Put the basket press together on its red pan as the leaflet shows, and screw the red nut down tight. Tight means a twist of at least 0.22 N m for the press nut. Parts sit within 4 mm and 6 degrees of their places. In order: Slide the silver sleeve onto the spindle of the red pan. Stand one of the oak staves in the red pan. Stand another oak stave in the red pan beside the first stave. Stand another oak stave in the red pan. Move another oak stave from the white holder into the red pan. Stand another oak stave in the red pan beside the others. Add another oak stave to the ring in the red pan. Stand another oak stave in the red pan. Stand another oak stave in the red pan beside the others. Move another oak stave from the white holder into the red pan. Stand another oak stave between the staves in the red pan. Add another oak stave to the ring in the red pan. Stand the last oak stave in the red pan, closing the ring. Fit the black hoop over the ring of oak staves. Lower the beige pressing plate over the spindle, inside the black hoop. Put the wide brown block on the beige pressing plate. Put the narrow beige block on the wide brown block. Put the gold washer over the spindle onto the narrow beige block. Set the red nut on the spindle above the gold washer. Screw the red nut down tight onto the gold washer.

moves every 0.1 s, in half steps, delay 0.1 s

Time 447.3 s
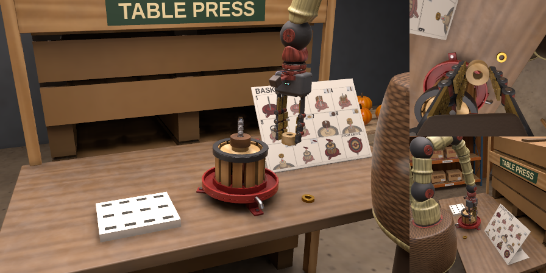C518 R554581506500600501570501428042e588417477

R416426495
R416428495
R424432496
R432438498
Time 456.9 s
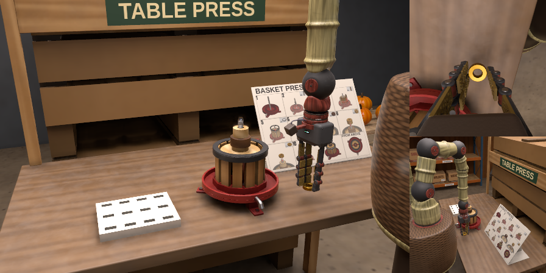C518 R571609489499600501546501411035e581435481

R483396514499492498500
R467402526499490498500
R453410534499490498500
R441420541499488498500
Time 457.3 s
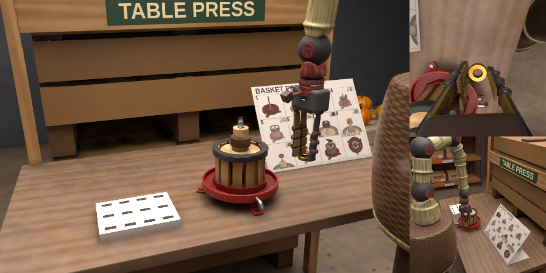C518 R564588494500600501551501414035e587419476

R434430545499488498500
R429434545500488500500
R428436544500486500500
R424434537500488500500
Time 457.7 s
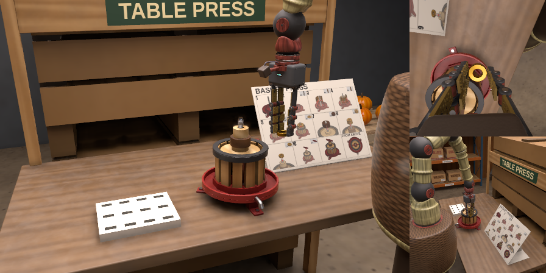C518 R549575504500600500559500419035e587412474

R423436526500490500500
R422442506501490502500
R430452487499492503500
R447464480
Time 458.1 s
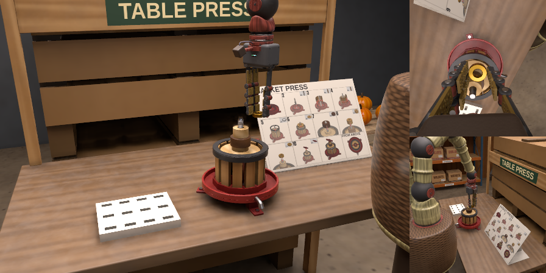C518 R533563506500600500565500424035e584409470

R464474486500498500500
R484486493500498500500
R496494498
hold
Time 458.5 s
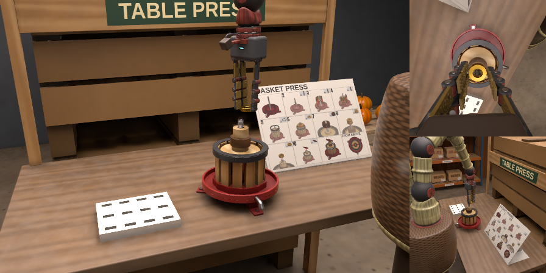C518 R527561504501600500566500425035e583409469

Re469478522
hold
hold
R489500485
R477504476
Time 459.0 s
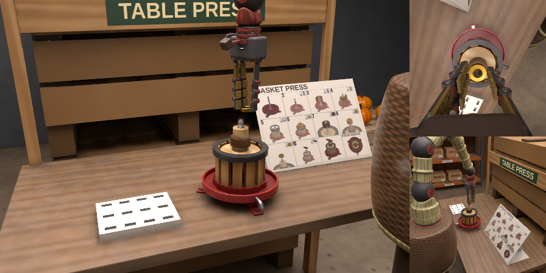C518 R527561504500600500566500425035e582409469

R478508478
R490512487
R499514494499500503500
R502514499
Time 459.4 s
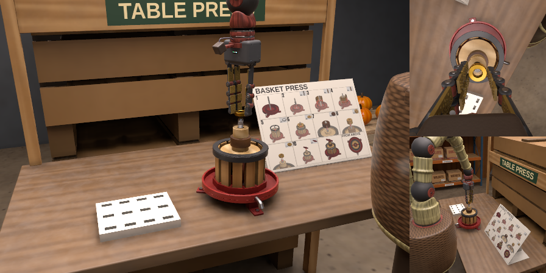C518 R523564500501600500566500425035e579411468

R504518500
R503524498
R501526497
R502522499
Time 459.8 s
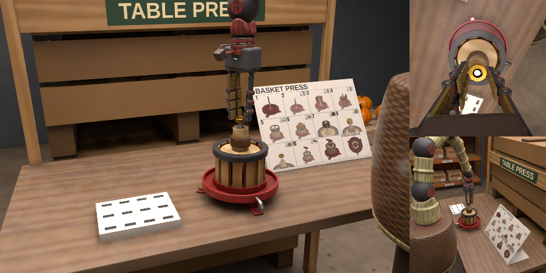C518 R523569500500600500566500425035e577415470

R503512498
hold
hold
hold
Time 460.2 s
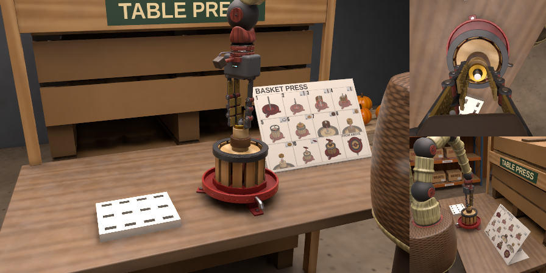C518 R523571500500600500566500425035e576416470

hold
R502496499500500500519
hold
hold
hold
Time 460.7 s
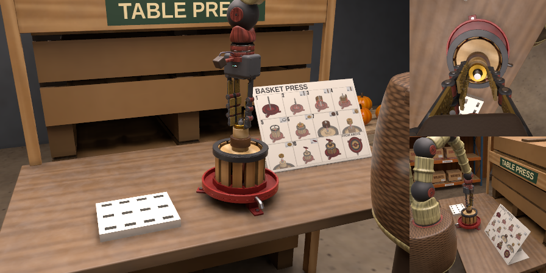C518 R523571500500600500566500425038e576416470

hold
hold
hold
R503496498
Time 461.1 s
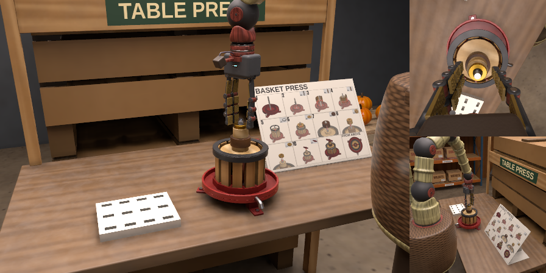C518 R523571500500600500566500425054e576416470

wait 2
R503470501
R501444509500498500500
R491428537500488500500
R486430564500476500505
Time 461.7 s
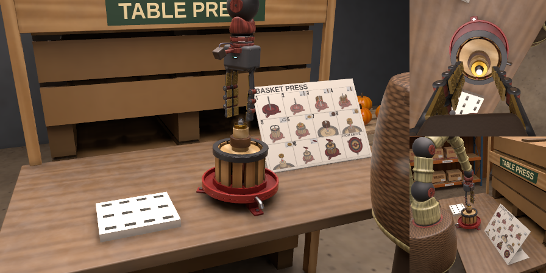C518 R522562503500600500568500427054e580411469

R478450589500460500500
R474476603501448497500
R474496607501440497500
R477504608502434499505
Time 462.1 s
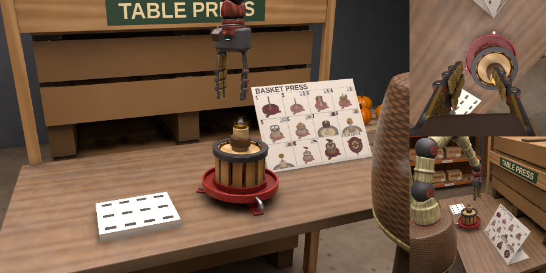C518 R516556524501600499589499455058e578414479

R487514605501428502500
R495520604501424502497
R503528602503422501500
R509536599503420501500
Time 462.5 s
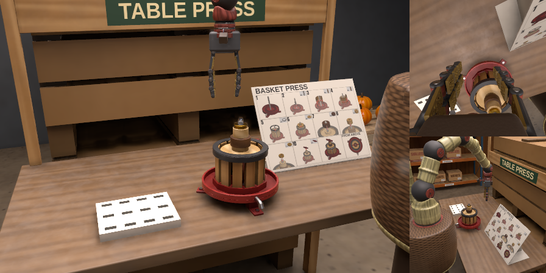C518 R514561547501600499600500509059e574425492

R514542593503420501500
R519546588503422501500
R524550585504422502500
R528554585503420501500
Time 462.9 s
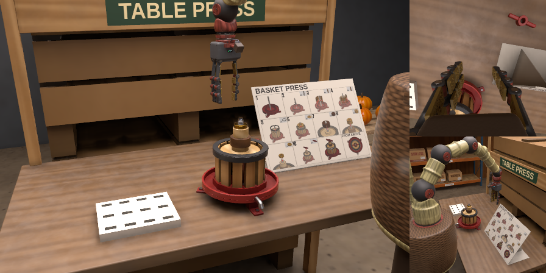C518 R517572566501600499579500562056e574437504

R531556586503422501500
R535560584503424501500
R539566579501428502500
R543568575503434501500
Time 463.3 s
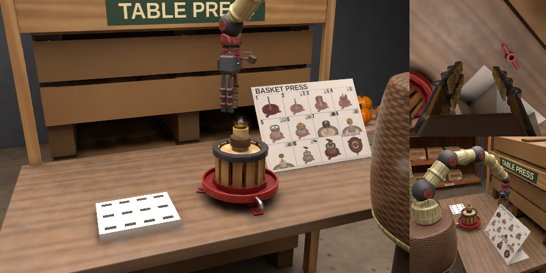C518 R523585584501600499534501594056e575453516

R546572568504440502500
R549572562504448502500
R552570553503464501500
R549566545503478501500
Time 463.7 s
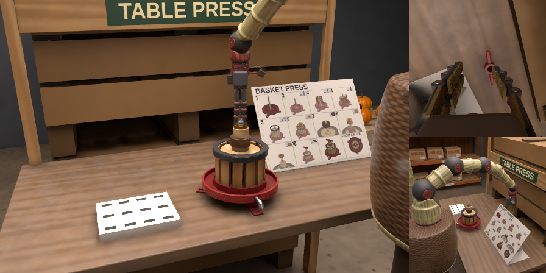C518 R533601598500600499497501600056e580470525

R540552533
R528534521
R514514508
hold
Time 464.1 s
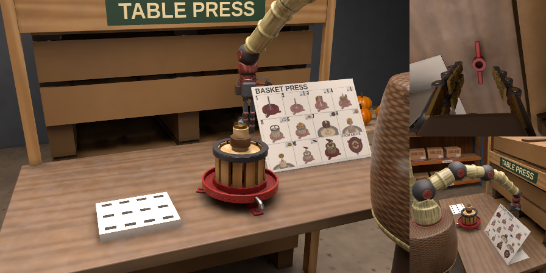C518 R539609604500600499493501600056e583478529

hold
hold
hold
R502514499500498500500
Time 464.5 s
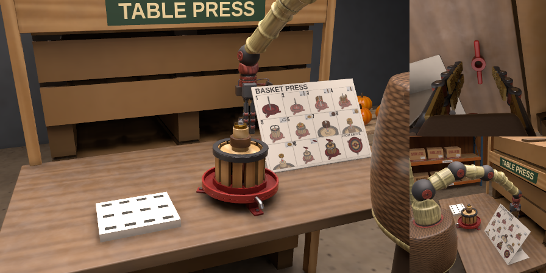C518 R539609604500600500493500600056e583478529

R502532499500496500500
R501548497500496500500
R500550500501494502462
R501542497
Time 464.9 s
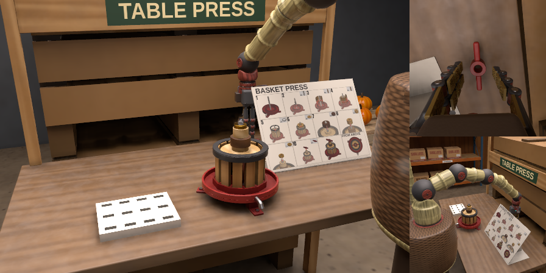C518 R539619604500600499490501599056e582488529

R502528499
R502512499502498499500
hold
hold
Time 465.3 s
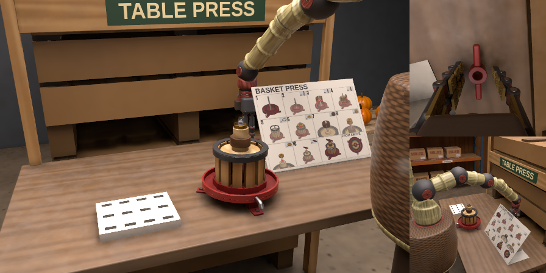C518 R538624604500600500488500599047e582492529

hold
R502496496
hold
hold
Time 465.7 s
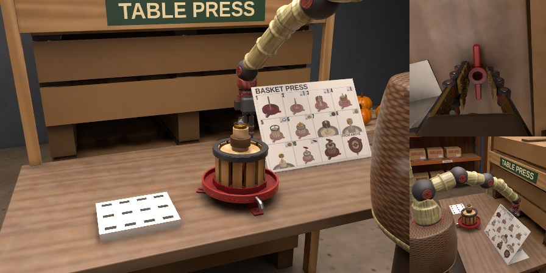C518 R538623604500600500488500599033e582492529

R495472491
R486446483
R462422471501498502500
R445416453500496500500
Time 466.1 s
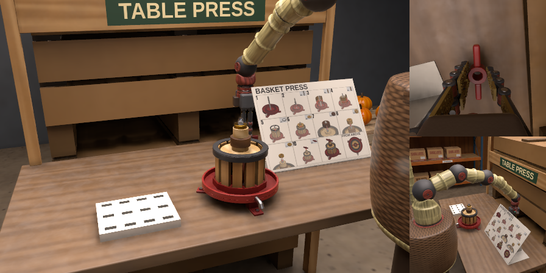C518 R534615601500600500488500599033e580482527

R438418441500494500500
R438422436498492501500
R450426429497490499500
R461424423497490499500
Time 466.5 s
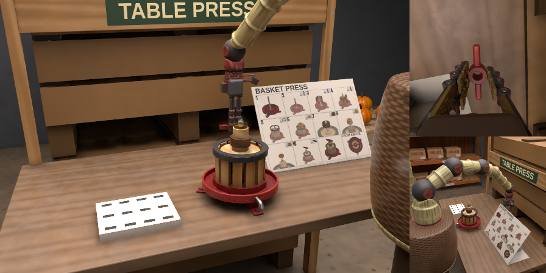C518 R522600588500600501482499598033e573466519

R474424416498488501500
R483424411498488501500
R491424408499488498500
R495426408499486498500
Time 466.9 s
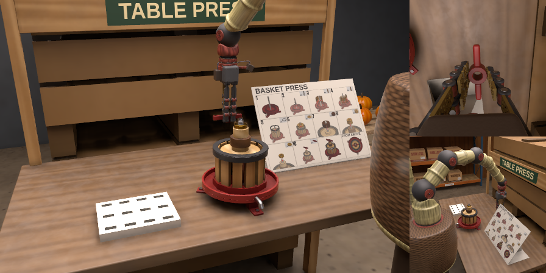C518 R517585570500600501474499596033e572447508

R499432406497486499500
R500436403497486499500
R500438401497486499500
R502440400497486499500
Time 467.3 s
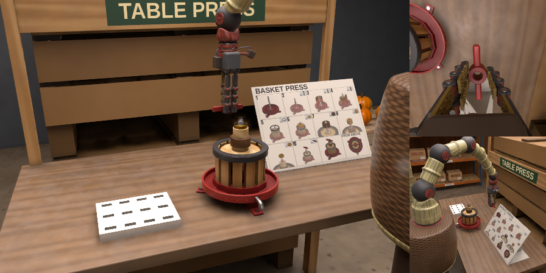C518 R517572549500600501464499593033e573430495

R504444399497488499500
R505448396497488499500
R505452393499488498500
R507456392499488498500
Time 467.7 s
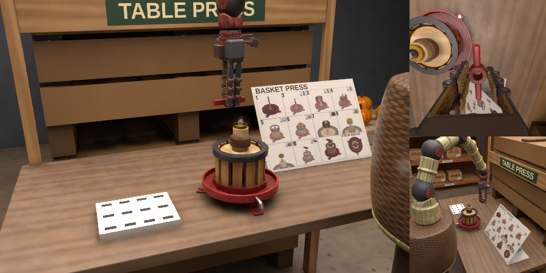C518 R517562528500600501456499590033e576417482

R508464389497490499500
R510474390497490499500
R512490394497492499500
R514502404498494501500
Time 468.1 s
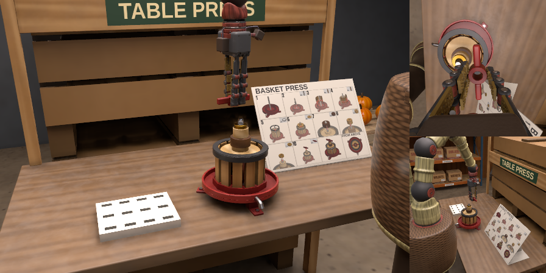C518 R519557505500600501450499586033e579409469

R511508427498496501500
R510508450
R505504476
hold
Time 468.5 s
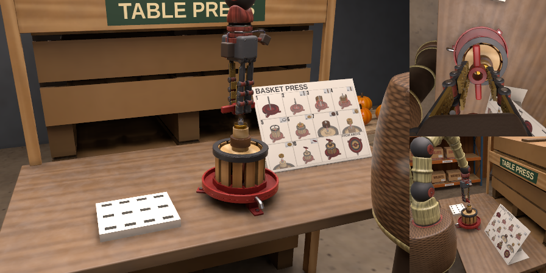C518 R520560494500600500448499586033e580408464

R503496498
hold
hold
hold
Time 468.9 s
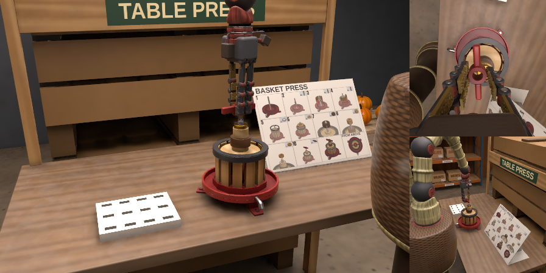C518 R520560494500600500448500586033e580408464

hold
R503496498
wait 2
R508496514
R513498527
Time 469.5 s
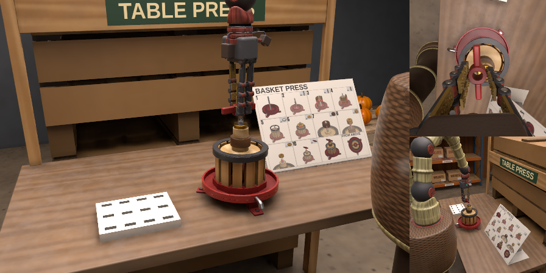C518 R520560494500600500448500586033e580408464

R515504530
R511508524
R507510512
R503508505
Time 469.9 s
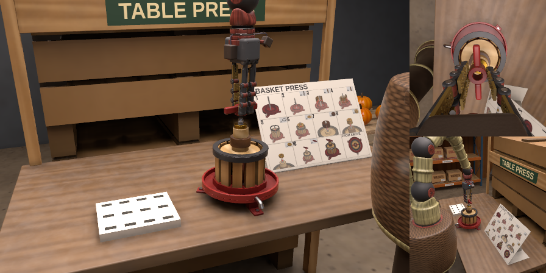C518 R523562499500600499448500586033e579410468

R503510501
R503510498
hold
R505500497
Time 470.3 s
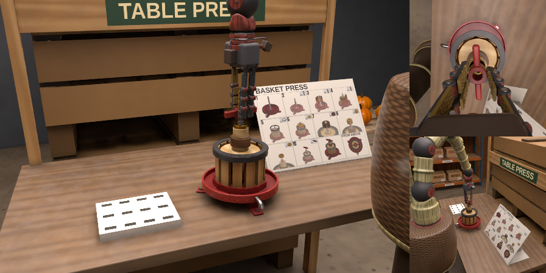C518 R522564500500600500448500586033e578411468

hold
hold
R505498497500524500500
R505498497500552500500
R505498497500580500500
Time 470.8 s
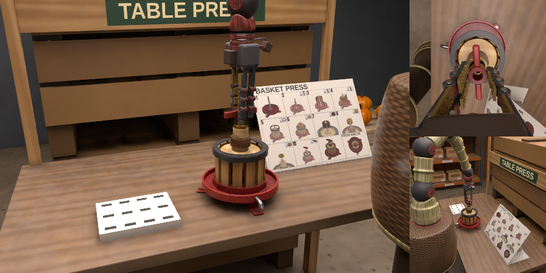C518 R522564500500600500459500591033e578411468

R505498497500598500500
R505498497498608501500
R505498497498608501500
R505498497498596501500
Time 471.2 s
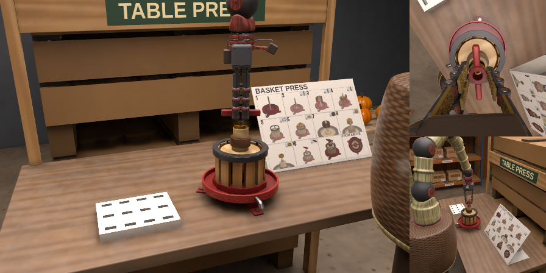C518 R522565500500600500528500596033e578411468

R504496495498578501500
R504496495498546501500
hold
hold
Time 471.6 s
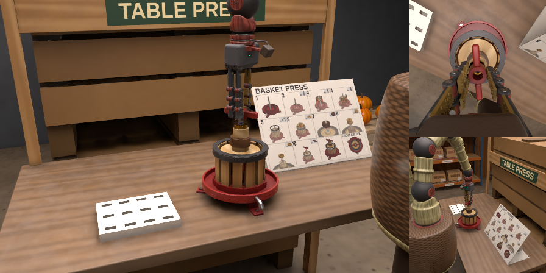C518 R523565500500600501568500573033e578411468

Re497514502
hold
hold
R503496498500500500500
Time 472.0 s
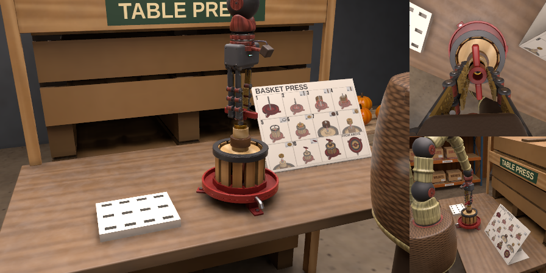C518 R523565500500600501568500573033e579411468

hold
hold
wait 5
R503496498500500500540
R503496498500500500540
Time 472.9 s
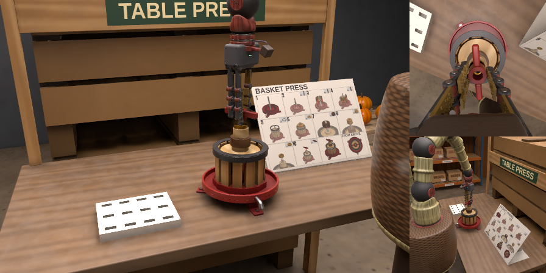C518 R523565500500600501568500573033e579411468

R503496498500500500540
R502496499500500500540
R503496501500500500540
R503498501500500500540
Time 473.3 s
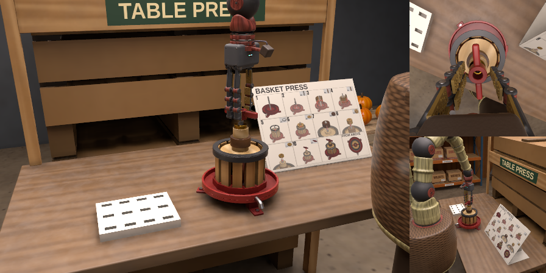C518 R523565500500600501568500573056e579411468

R502498499500500500540
R502496499501500502539
hold
R503496498500500500500
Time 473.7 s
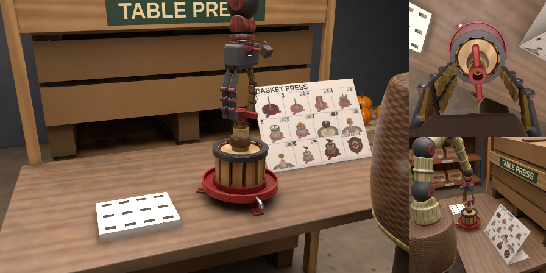C518 R522565500499600501569500573091e579411468

hold
hold
hold
R506498483500498500500
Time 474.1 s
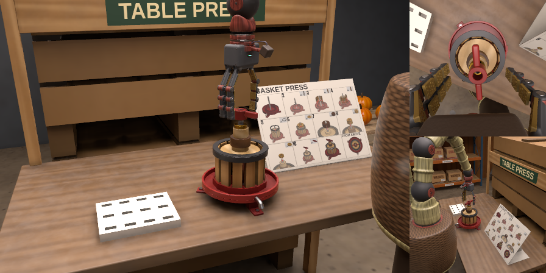C518 R522565500500600501569500573104e578412468

R508504458500496500500
R510506434500492500500
R510502418500490500500
R496496417498488501500
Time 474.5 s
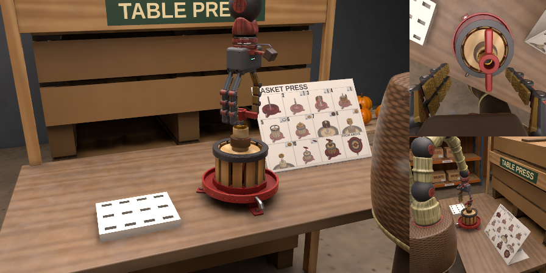C518 R524566488500600501565499576104e579410462

R473496425498486501500
R448498449498486501500
R432498474499488498500
R431498505497488499500
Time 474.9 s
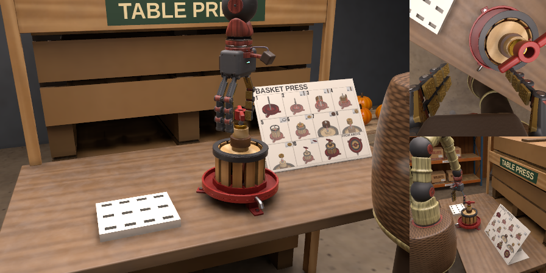C518 R514566477501600501557499582104e573412457

R439498530498488501500
R460496555499486503500
R486496568499486503500
R516496572501488502500
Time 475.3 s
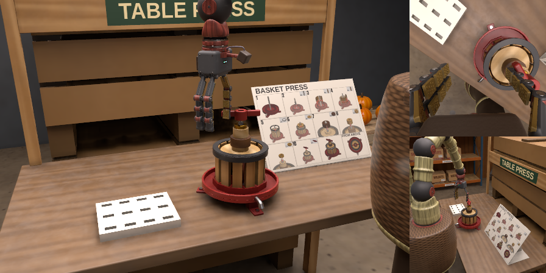C518 R505567487501600499549500587103e568416462

R544496565501488502500
R567498544501488502500
R581498520501486502500
R585498491502486499500
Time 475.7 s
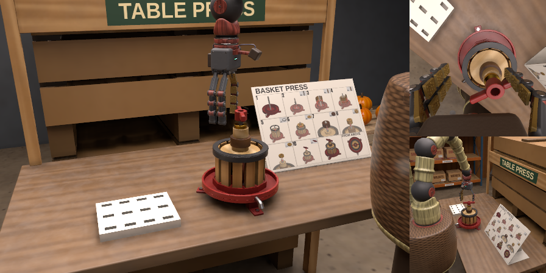C518 R517567497499600499540501591103e575414468

R580498463502488499500
R559498438502488499500
R536498422501488497500
R503498422499488498500
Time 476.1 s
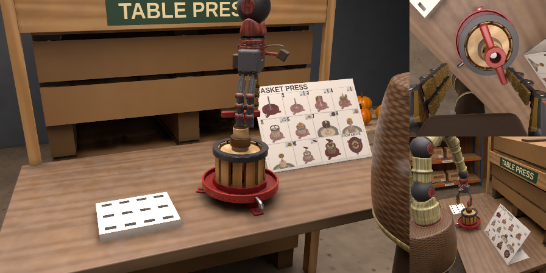C518 R529567486499600500532500595104e581409462

R477500428499488498500
R453498446500488500500
R436498470500488500500
R433498500498488501500
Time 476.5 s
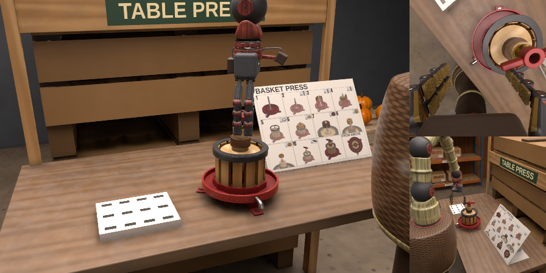C518 R520567475501600501523499597104e575411456

R438496529498486501500
R458496554498486501500
R481496571499486503500
R511496575499488503500
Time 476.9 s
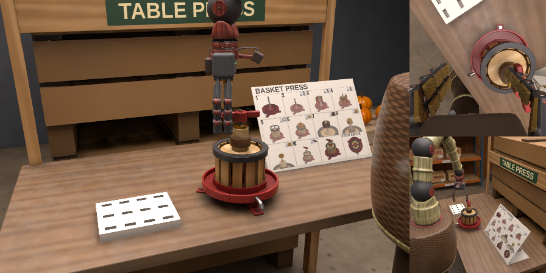C518 R510568485501600500513500599103e570415461

R540496569501488502500
R566498550503488501500
R582498526503486501500
R586498497502486499500
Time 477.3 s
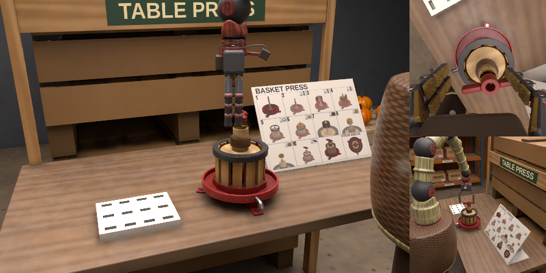C518 R521568496500600500504500600103e577413467

R580498470500488500500
R562498443500488500500
R541498428502488499500
R511500422501488497500
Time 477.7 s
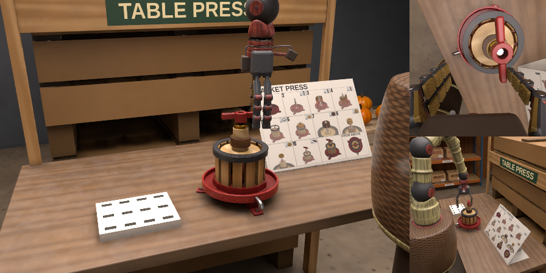C518 R534568486499600500494500600104e583408462

R480500426499488498500
R455498445499488498500
R438498469497488499500
R433496500498486501500
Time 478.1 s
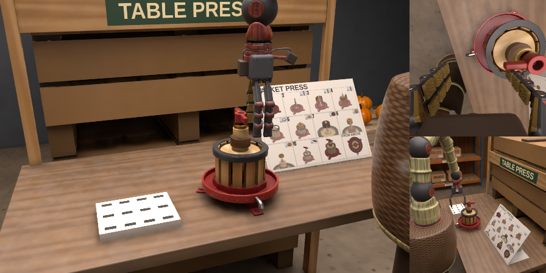C518 R526568475501600501485499599104e578409456

R437496527498486501500
R454496552498486501500
R475498570499488503500
R507498577501488502500
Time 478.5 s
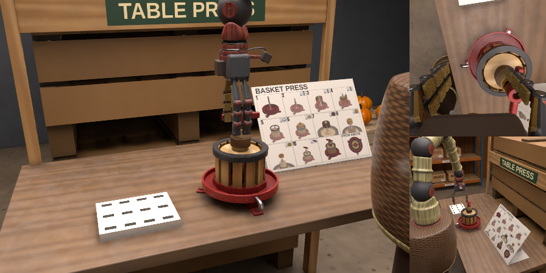C518 R515569484501600499476501597103e573414462

R536496574501488502500
R561496557501488502500
R577496534503488501500
R585498504502486499500
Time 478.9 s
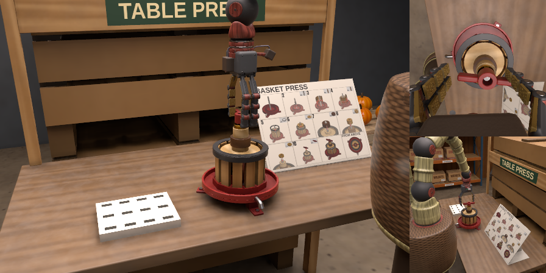C518 R526569497500600499467500594103e578412468

R583498475502488499500
R566500450502488499500
R544500433502488499500
R514498425499488498500
